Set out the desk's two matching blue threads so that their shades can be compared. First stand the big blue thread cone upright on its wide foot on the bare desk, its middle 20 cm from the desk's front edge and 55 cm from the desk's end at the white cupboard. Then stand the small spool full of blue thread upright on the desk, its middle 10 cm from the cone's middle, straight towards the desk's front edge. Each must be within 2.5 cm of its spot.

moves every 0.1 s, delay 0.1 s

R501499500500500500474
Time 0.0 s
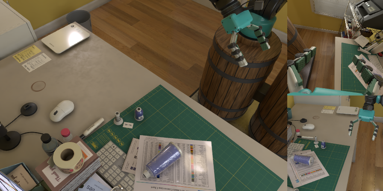C551 R599631400550561439424498435116

R497499497499500502500
R492499492496499505500
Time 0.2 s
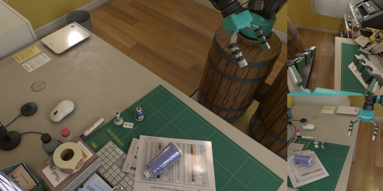C551 R598631400549561438424496435116

R485498487494498508500
R480498482492498512500
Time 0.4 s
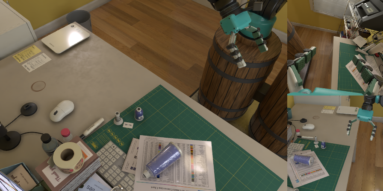C551 R595631397547561437425489434114

R475500478490498516500
R473502476489497520500
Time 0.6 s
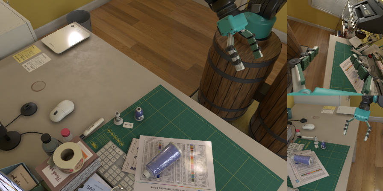C551 R589631392541562433429476434091

R471505476489497523500
R472509476489496525500
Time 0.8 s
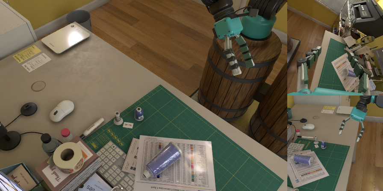C551 R582632387533563429436459435090

R473511477490496527500
R474512478492496528500
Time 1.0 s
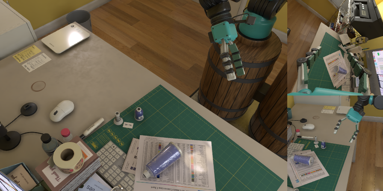C551 R576635382523563426448443436090

R475513480495496528500
R476513480497496528500
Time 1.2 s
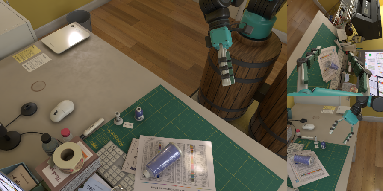C551 R570638377513563424463432437090

R476513480498496528500
R477514481500496528500
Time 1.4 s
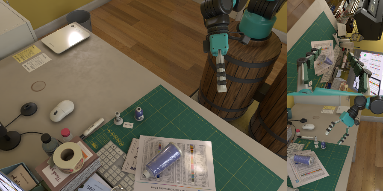C551 R565642373502564423481425437090

R477514481502496529500
R477514481504496529500
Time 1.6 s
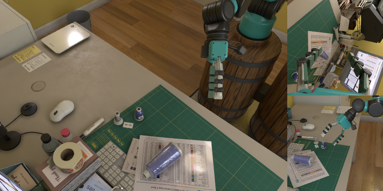C551 R559645368491564424499424435090

R478515481506495528500
R477516482508495527500
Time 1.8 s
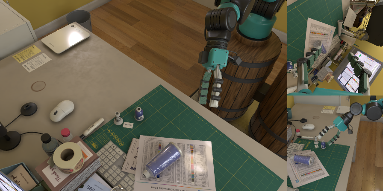C551 R556648365483565426513427433090

R477517481509495526500
R477518481511495526500
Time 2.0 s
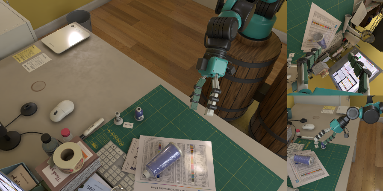C551 R549653360471565430533438429090

R477521481513495525500
R476523481515495524500
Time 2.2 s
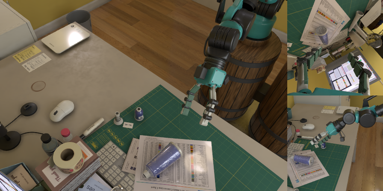C551 R544657356462566435546453425090

R477526482516495522500
R480530484517495520500
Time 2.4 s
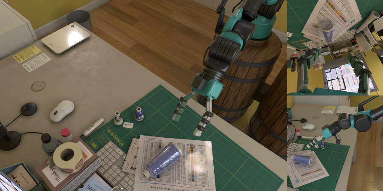C551 R538663352454566441556470423090

R483531486516496517500
R486530488514497514500
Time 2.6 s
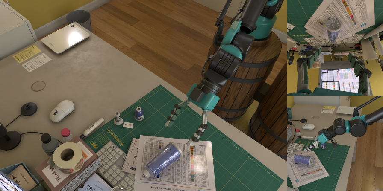C551 R534670348447567448562488422090

R489525492509498509500
R493518494505499504500
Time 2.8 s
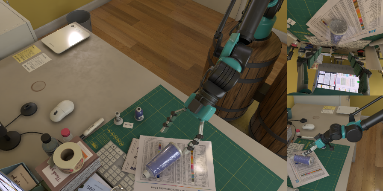C551 R531676346443567452564498423090

R496510497
R499503499
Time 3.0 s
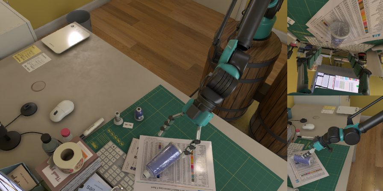C551 R530679345443567453564500423090

hold
hold
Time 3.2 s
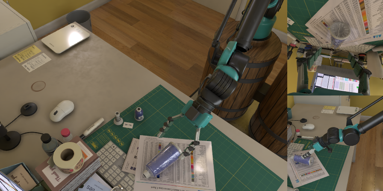C551 R530679346443567453564500423090

R501499500
hold
R501498500
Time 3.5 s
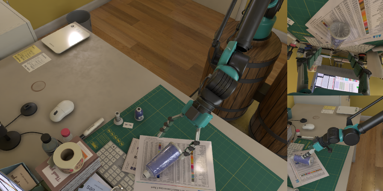C551 R530680345443567453564500423090

hold
R501497501
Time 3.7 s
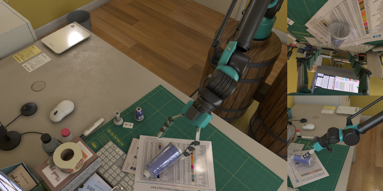C551 R530679345443567453564500423090

hold
hold
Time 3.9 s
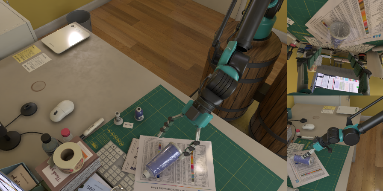C551 R530679346443567453564500423090

R501499500
R498503497
R494507494500499501500
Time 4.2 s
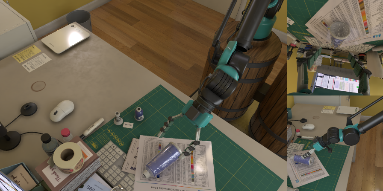C551 R530679345443567453564500423090

R490512491500498500500
R488516490500498500500
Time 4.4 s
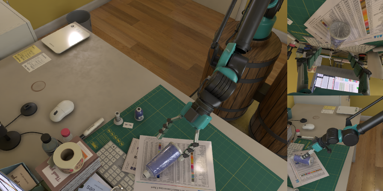C551 R528682344443567452564500424090

R487521489
R488523489500499500500
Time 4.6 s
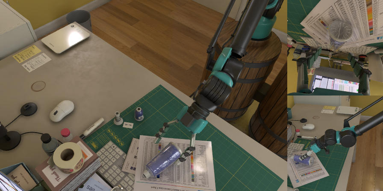C551 R525686341444567452565500424090

R491522492
R494519496499499500480
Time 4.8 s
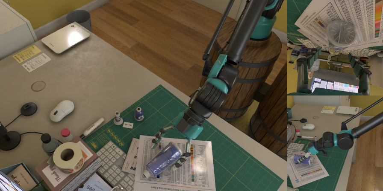C551 R522692339444567451566500425090

R497514498
R499509499500500500500
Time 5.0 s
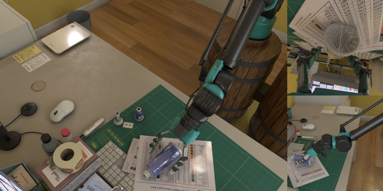C551 R521696338444567450566500425090

R501504499
hold
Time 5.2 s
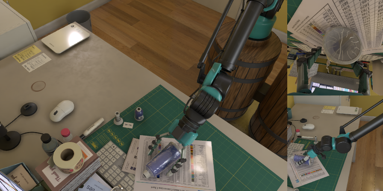C551 R521698338444567450566500425088

hold
R501498501500500500482
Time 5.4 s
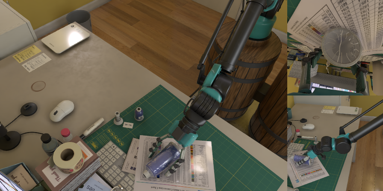C551 R521698338444567451566500425072

hold
hold
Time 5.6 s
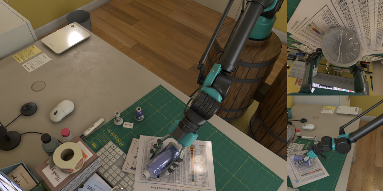C551 R521698338444567451566500425059

hold
R500499500500500500497
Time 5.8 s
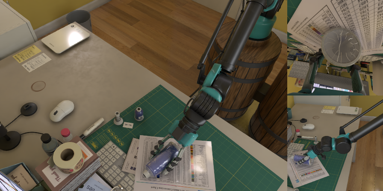C551 R521698338444567451566500425056

hold
R501497500
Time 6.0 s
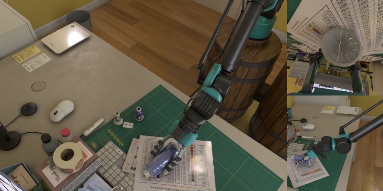C551 R521698338445567451566500425056

R502491502
R503483504
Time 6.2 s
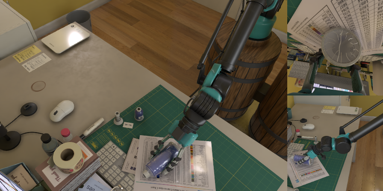C551 R521697338445567451566500425056

R504474505
R505469506
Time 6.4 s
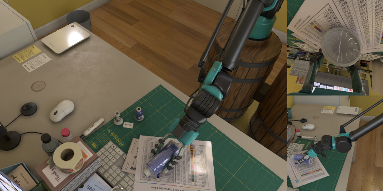C551 R522693339445567451566500425056

R505472506
R503478505
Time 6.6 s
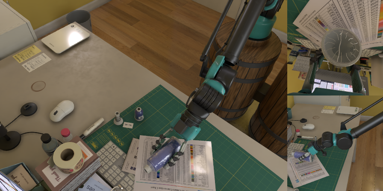C551 R523687340445567451566500425056

R502487503
hold
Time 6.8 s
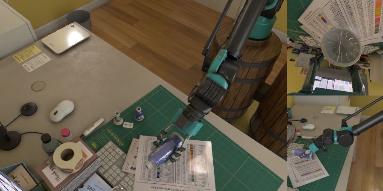C551 R523683341445567451566500425056

hold
hold
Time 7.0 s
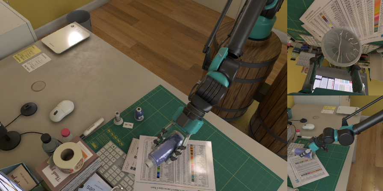C551 R523683341445567451566500425056

R498497507500499501500
R495495516500497500500
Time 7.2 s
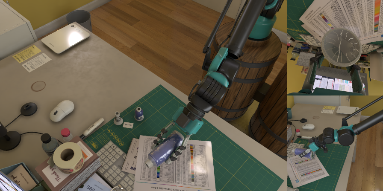C551 R523683342444567450567500426056

R495494526500494500500
R497495533500492500500
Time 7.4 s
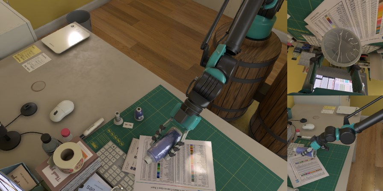C551 R522682347447567448570500428056

R502497542500490500500
R506499549500488500500
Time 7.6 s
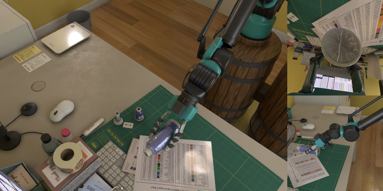C551 R522682356451567444575500434056

R510500552501486500500
R511501552501484499500
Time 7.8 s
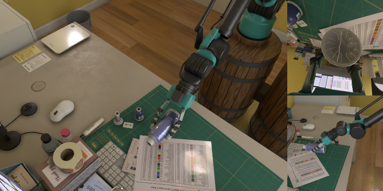C551 R524682367456567440581501442056

R510502552501483499500
R507502553501482500500
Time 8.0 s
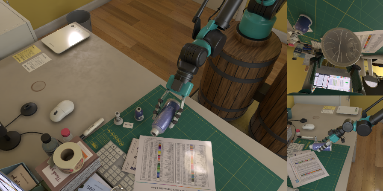C551 R526683378465567435588500453056

R502502553501482500500
R496502552501482499500
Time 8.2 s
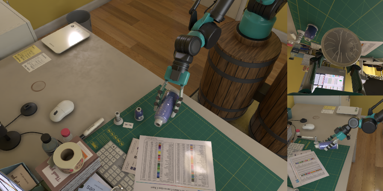C551 R527683390473567431594501465056

R488502550501481499500
R480502549501481499500
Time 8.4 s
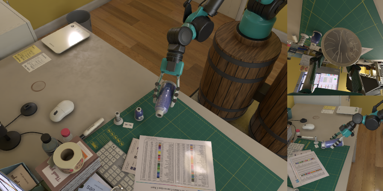C551 R525684401484568428598501478056

R472503545501482499500
R466503540501483500500
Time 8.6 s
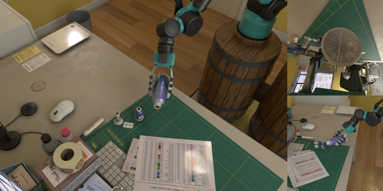C551 R519685411494568427600500492056

R462502536501484500500
R459503534501485499500
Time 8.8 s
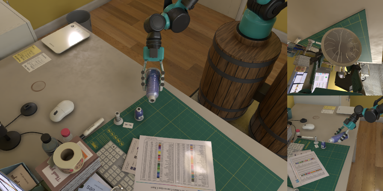C551 R511686419502568427600501504056

R458504532501487499500
R459506532501489500500
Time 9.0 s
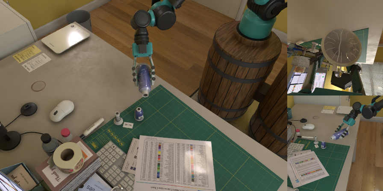C551 R502687426511568428599500514056

R462510531500492500500
R467514528
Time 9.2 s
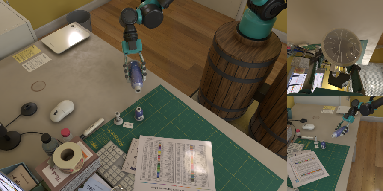C551 R494689433515568429598500521056

R479519522
R490522516
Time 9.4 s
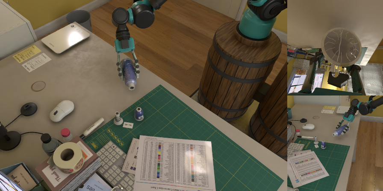C551 R488693438516568428598500522056

R496518510
R498512506501500501518
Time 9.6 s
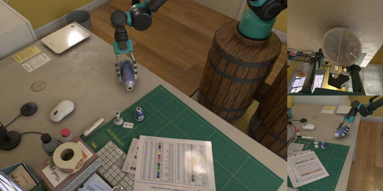C551 R487698441516568428598500521056

R500505503
hold
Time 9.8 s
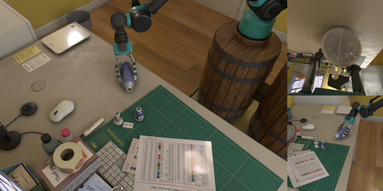C551 R487700441516568429598500521056

R501498500500500500500
hold
